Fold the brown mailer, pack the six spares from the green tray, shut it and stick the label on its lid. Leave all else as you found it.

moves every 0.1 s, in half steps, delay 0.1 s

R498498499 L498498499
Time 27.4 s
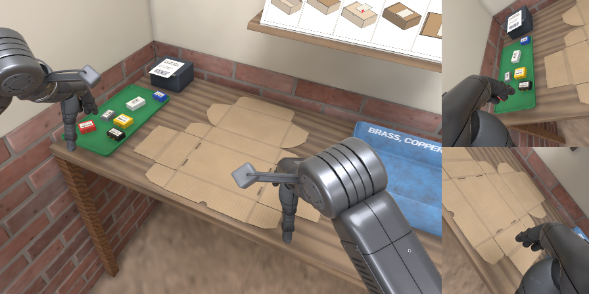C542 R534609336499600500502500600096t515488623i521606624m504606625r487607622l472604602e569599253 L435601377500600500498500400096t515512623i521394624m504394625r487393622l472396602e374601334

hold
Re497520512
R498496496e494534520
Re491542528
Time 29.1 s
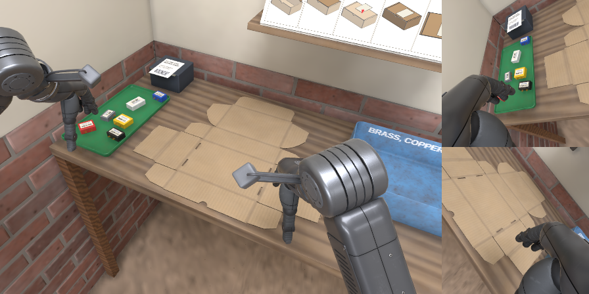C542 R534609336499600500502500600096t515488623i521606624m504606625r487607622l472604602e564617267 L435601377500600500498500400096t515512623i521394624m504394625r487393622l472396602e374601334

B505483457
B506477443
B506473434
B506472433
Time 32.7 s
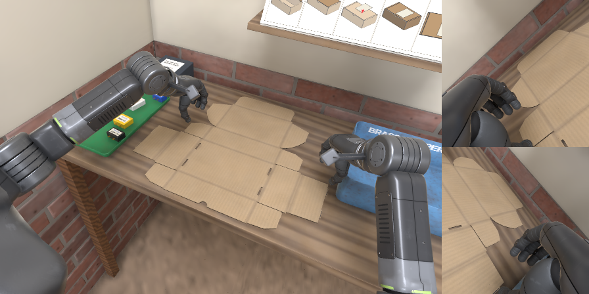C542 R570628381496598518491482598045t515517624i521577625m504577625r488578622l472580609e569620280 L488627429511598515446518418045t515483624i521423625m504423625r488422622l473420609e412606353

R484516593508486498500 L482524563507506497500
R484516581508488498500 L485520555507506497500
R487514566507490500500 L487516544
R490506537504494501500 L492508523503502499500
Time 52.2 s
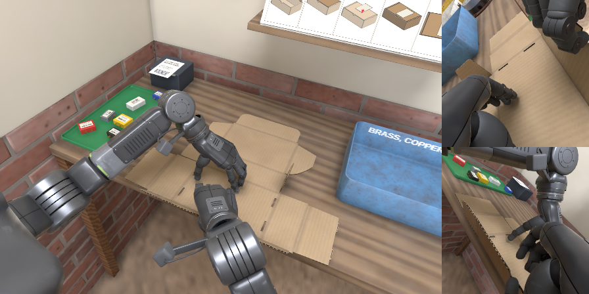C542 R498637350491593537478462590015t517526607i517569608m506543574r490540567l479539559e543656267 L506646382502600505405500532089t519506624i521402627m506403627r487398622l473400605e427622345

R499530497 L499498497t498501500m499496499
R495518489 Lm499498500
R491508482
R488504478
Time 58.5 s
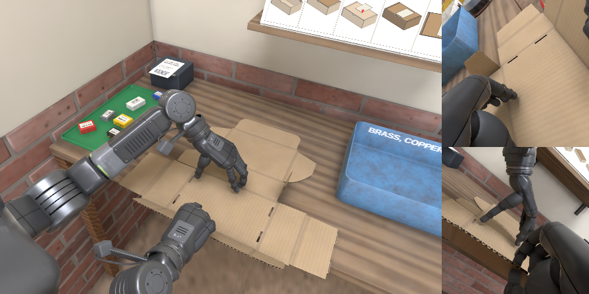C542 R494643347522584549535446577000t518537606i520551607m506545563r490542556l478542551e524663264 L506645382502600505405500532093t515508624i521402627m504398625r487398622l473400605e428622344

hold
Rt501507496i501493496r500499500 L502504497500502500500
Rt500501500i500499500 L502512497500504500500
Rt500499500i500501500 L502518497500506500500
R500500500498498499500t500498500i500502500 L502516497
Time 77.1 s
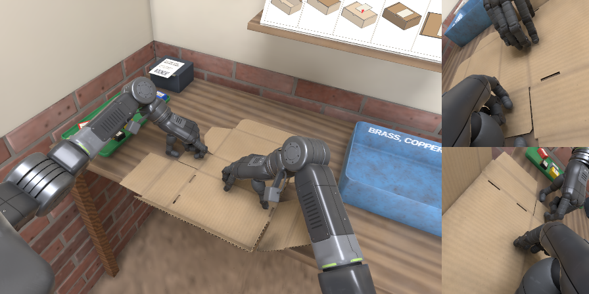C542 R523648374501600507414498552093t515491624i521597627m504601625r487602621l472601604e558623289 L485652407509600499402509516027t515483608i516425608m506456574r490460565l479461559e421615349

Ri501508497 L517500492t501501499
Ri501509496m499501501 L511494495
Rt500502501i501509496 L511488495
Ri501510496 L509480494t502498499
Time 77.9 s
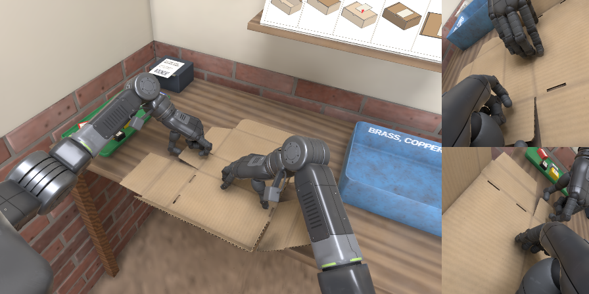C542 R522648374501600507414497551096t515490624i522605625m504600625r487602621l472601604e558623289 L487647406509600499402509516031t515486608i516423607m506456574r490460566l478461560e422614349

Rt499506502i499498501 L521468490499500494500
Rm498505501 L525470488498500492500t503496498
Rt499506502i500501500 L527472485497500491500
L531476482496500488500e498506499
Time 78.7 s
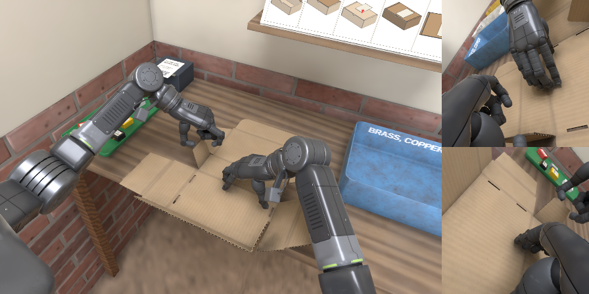C542 R523648374501600507414497551094t515492624i521601626m504602626r487602621l472601604e558623289 L497635401522597497404522516026t517480605i516423607m506456574r490460566l478461560e423613349

Rt500504501m500501500 L545512487497496483500t500504501
Rt500508502i500499500m500498500 L549518492497492486500t500504501
Rt500512503i500497501m500497500 L549518495498490489500t499503500
Rt500511502 L547524495500488493500t499502500
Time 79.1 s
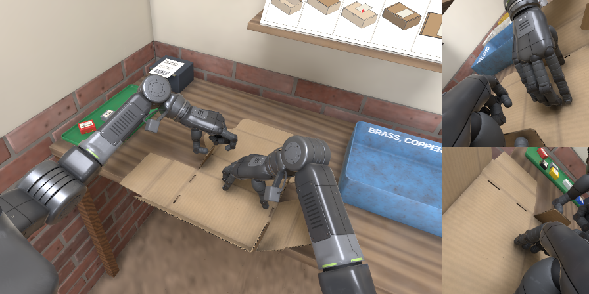C542 R523648374501600506414498552094t515492624i521600626m505601625r487602621l472601604e558623289 L507638399532595496406532512029t517484607i516423607m506456574r490460566l478461560e426618347

Rt500509502i499500500 L540530498499486497500
Rt500507502m499499501 L534534499500486500500
Rt500506502 L526534501500488500500
Rt500505501i500501500 L514522500501492498500t499500499
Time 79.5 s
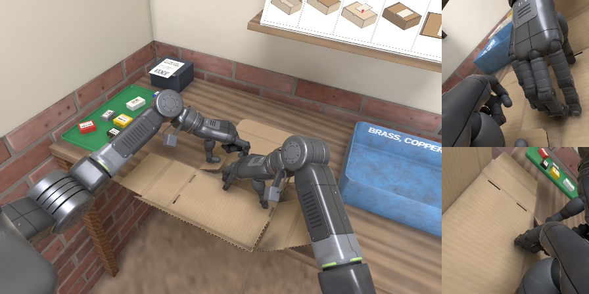C542 R523648374501600506414498551094t515492624i521600626m504601625r487602621l472601604e558623289 L515645399534594498406534503030t517484607i516423607m506456574r490460566l478461560e430622344

L500502500
L477462506502498501500
Rt500504501m500500501 L455424513502498501500
Rt500503501 L441402516500496500500
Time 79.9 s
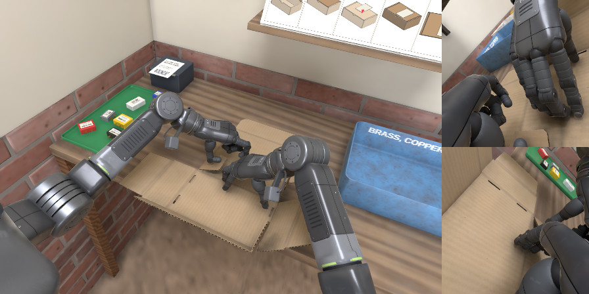C542 R523648374501600506414498551095t515491624i521600626m504601625r487602621l472601604e558623289 L513641399534594500406534500029t516484607i516423607m506456574r490460566l478461560e429623344

Ri500502500 L441410516498494499500
L463442512t501500500
Rt500502501 L486478503t501500500
Lt501500500
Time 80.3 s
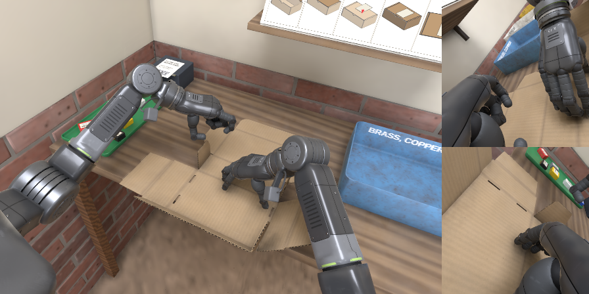C542 R523648374501600506414498551095t515491624i521601626m504601625r487602621l472601604e558623289 L504627402534594501406534497029t516484607i516423607m506456574r490460566l478461560e422619347

Lt499500500
Lt499500500
hold
hold
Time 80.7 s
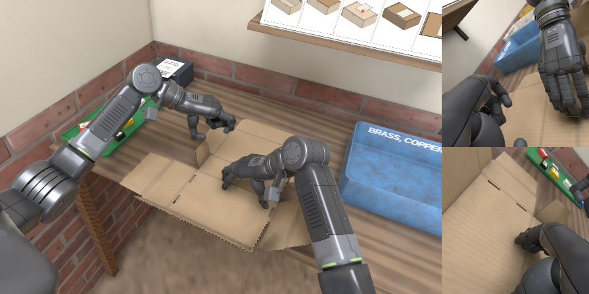C542 R523648374501600507414497551095t515491624i521601625m505601625r487602621l472601604e558623289 L504627402534594501406534497029t516484607i516423607m506456574r490460566l478461560e422619347

L501500503
Ri500501500
hold
hold
hold
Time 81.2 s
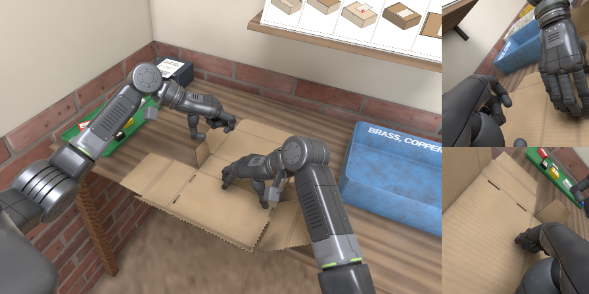C542 R523648374501600507414498552096t515491624i521602625m505601625r487602621l472601604e558623289 L504627402534594501406534497029t516484607i516423607m506456574r490460566l478461560e422618347

Rt500502501 Le511504495
Le520508492
L501500498
Rt500503501
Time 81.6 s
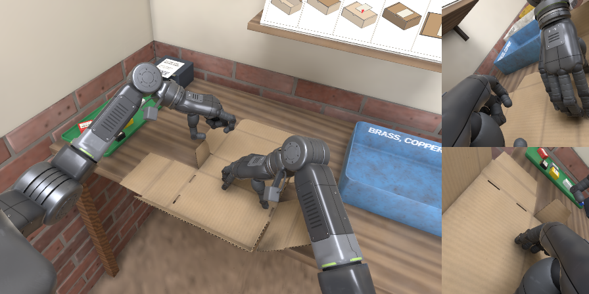C542 R523648374501600507414498551096t515491624i521602625m505601624r487602621l472601604e558623289 L504627402535594501406535497029t516484607i516423607m506456574r490460566l478461560e424619347

hold
hold
L465494481502490497500
L429490459502482494500e414572481
Rt500504501i500499500 L407490445501476491500e394580472
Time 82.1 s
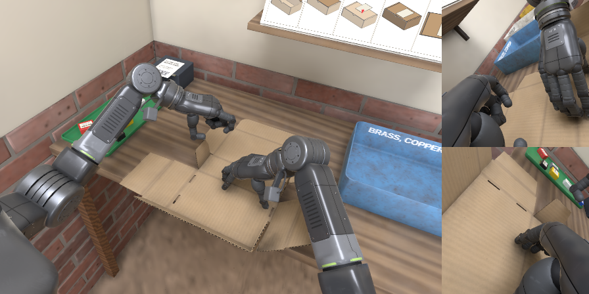C542 R523648374501600506414498551096t515491624i521602625m505601625r487602621l472601604e558623289 L502626401535594502406535495029t516484607i516423607m506456574r490460566l478461560e423622346

L406488439501476491500e401570465
L411492435500476493500
Rt500504501 L416494431498478496500
Rt500503501 L428502428498480499500
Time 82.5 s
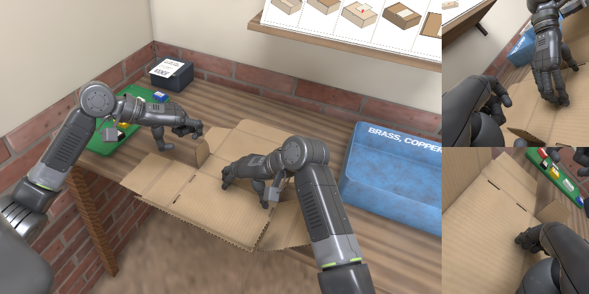C542 R523648374501600507414498552096t515490624i521602625m504601625r487602621l472601604e558623289 L483624390539591510411541480029t516484607i516423607m506456574r490460566l478461560e402638338

L438510420498482503500
L451520412496484507500
L463526408493484510500e458530455
Rt500502501 L474536413494486513500e470530456
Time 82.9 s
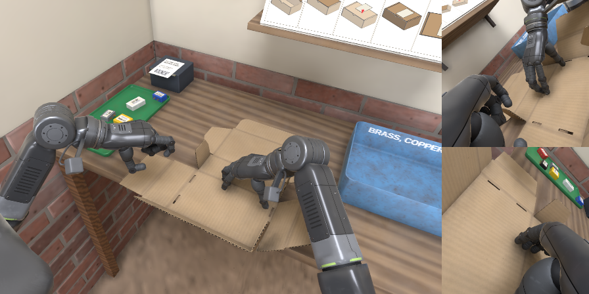C542 R522648374501600507414498552096t515490624i521602625m504601624r487602621l472601604e558623289 L470626374537592514414539468029t516484607i516423607m506456574r490460566l478461560e388646329

L481546424494488513500
L497562462494494508500
L511574505
Rm500501501 L525558538499508502500
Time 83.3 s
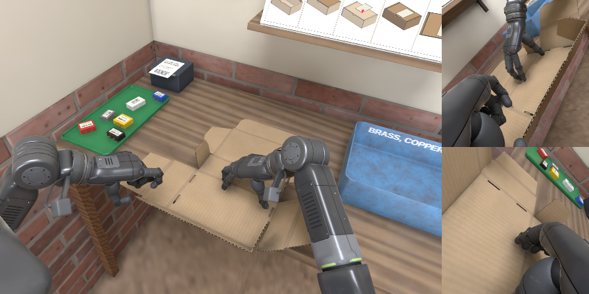C542 R522648374501600507414497552096t514491624i521602625m504601625r487602621l472601604e558623289 L465636359529595514415532459029t516484607i516423607m506456574r490460566l478461560e382652319

L534526557499516502500
L539496560500526500500
L541482557500534500500
L541480542500538500500
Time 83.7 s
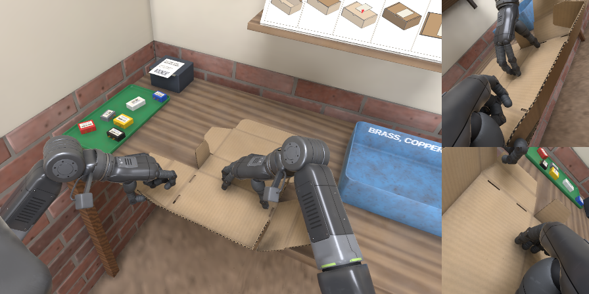C542 R522648374501600507414498552096t514490624i521602625m504600624r487602621l472601604e558623289 L472643369529595510410531468030t516484607i516423607m506456574r490460566l478461560e386651323

L539486524501538498500
L535492509501538498500
L534494503500538500500
L534494496500538500500
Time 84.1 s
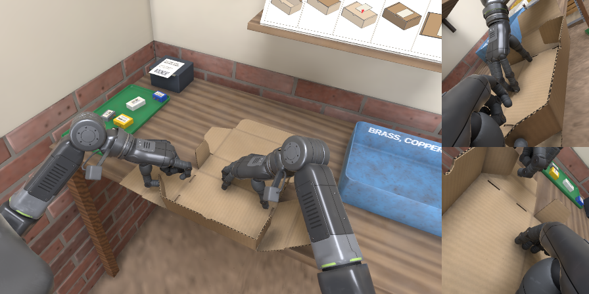C542 R522648374501600507414498552096t515490624i521602625m504600624r487602621l472601604e558623289 L479640374531595502405531494030t516484607i516423607m506456574r490460566l478461560e394644332

L532492488500538500500
L529492481500538500500
L529492474500538500500
L529492464500538500500t500499499
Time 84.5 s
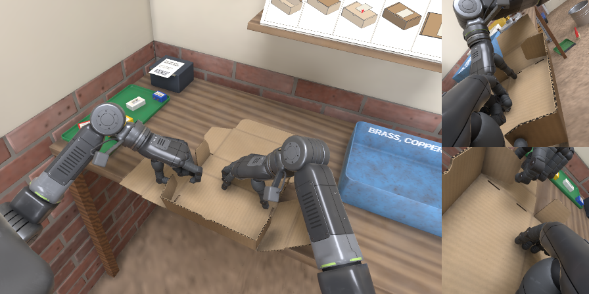C542 R522648374501600507414498552096t515490624i521602625m505600624r487602621l472601604e558623289 L486639372530595493407531520030t516484607i516423607m506456574r490460566l478461560e402639338

L530492455500538500500
L527496441500536500500
L524502432500532500500
L515510435500522500500
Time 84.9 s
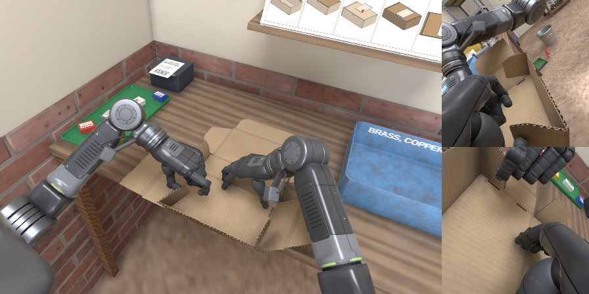C542 R523648374501600507414498552096t515490624i521602625m505600624r487602621l472601604e558623289 L492638363528595486416531544029t516483606i516423607m506456574r490460566l478461560e410636340

L507514447500514500500
L502510468t500501500
L501502488
L495482518500492500500
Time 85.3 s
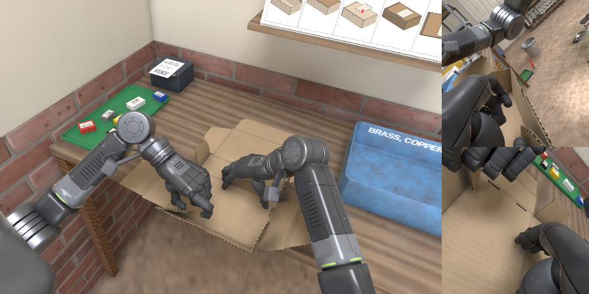C542 R523648374501600507414498551096t515490624i521602625m505601624r487602621l472601604e558623289 L494640352526595483421531554029t516483606i516423607m506456574r490460566l478461560e411640337

L492460545500480500500
L487448552500472500500
L484444545500470500500
L482442538500470500500
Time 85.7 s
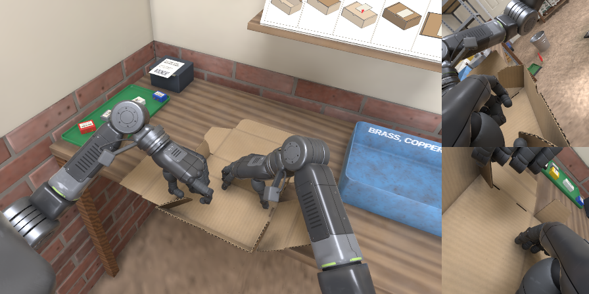C542 R523648374501600507414498551096t515490624i521602625m505601624r487602621l472601604e558623289 L492634359527595486416531544029t516483607i516423607m506456574r490460566l478461560e410636340

L482442531500472500500
L487462520500480500500
L494484508
hold
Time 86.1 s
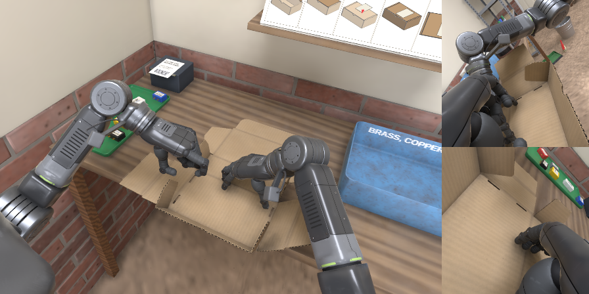C542 R523648374501600507414498552096t515490624i521602625m505601624r487602621l472601604e558623289 L489623365530595491409531528029t516483607i516423607m506456574r490460566l478461560e407632342

hold
hold
hold
L472498505499486497500e478516490
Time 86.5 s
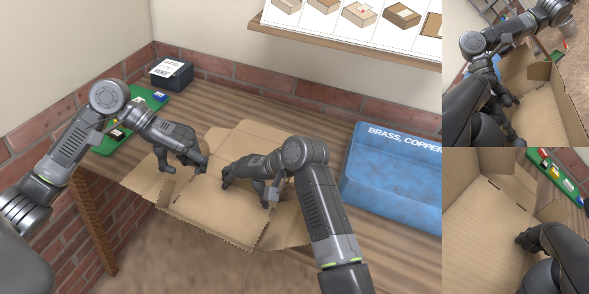C542 R523648374501600507414498552096t515490624i521602625m505601624r487602621l472601604e558623289 L489623366530595492409531527029t516483607i516423607m506456574r490460566l478461560e407632342

L444496515499472494500
L426496520499464494500
L427496519501464496500
L430500518501464496500
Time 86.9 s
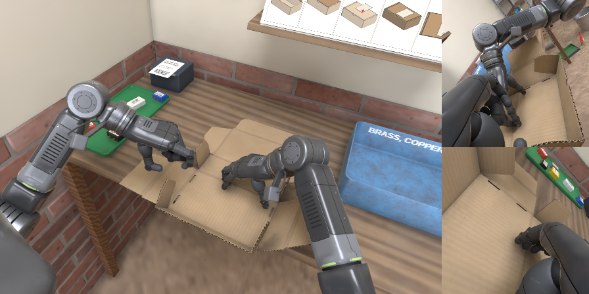C542 R523648374501600507414498552096t515490624i521602625m505601624r487602621l472601604e558623289 L480622368533594496407534512029t516483607i516423607m506456574r490460566l478461560e398636340

L433504518501464496500
L437514515499466494500
L439526512500466493500
L446544509501466491500e450546435
